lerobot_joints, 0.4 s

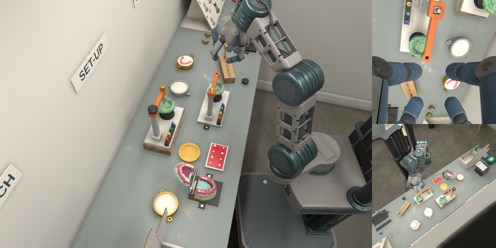R joints -27 79 10 61 46 93 -50, 416 -261 298, 20 -20 -96, 63 -72 28, 50, tips 0 -34 158, 34 0 157, 0 35 158, -34 0 157. Torso joints 518. Base. Camera 539 509 947, 1 -58 -82, -100 -1 0
{"j1.pos": -27.1, "j2.pos": 79.0, "j3.pos": 10.2, "j4.pos": 61.2, "j5.pos": 46.3, "j6.pos": 93.1, "j7.pos": -49.5, "grip.pos": 31, "thumb_x.pos": 0.0, "thumb_y.pos": -34.1, "thumb_z.pos": 157.5, "index_x.pos": 34.2, "index_y.pos": 0.0, "index_z.pos": 157.4, "middle_x.pos": 0.0, "middle_y.pos": 34.6, "middle_z.pos": 157.6, "ring_x.pos": -34.3, "ring_y.pos": 0.0, "ring_z.pos": 157.5, "t1.pos": 517.8, "forward.pos": 0.0, "left.pos": 0.0, "turn_left.pos": 0.0}

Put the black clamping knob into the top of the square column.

{"j1.pos": -43.1, "j2.pos": 102.5, "j3.pos": 26.6, "j4.pos": 36.1, "j5.pos": 67.9, "j6.pos": 97.8, "j7.pos": -94.1, "grip.pos": 31, "thumb_x.pos": 0.0, "thumb_y.pos": -34.2, "thumb_z.pos": 157.5, "index_x.pos": 34.3, "index_y.pos": 0.0, "index_z.pos": 157.4, "middle_x.pos": 0.0, "middle_y.pos": 34.8, "middle_z.pos": 157.5, "ring_x.pos": -34.4, "ring_y.pos": 0.0, "ring_z.pos": 157.4, "t1.pos": 517.8, "forward.pos": 0.0, "left.pos": 0.0, "turn_left.pos": 0.0}
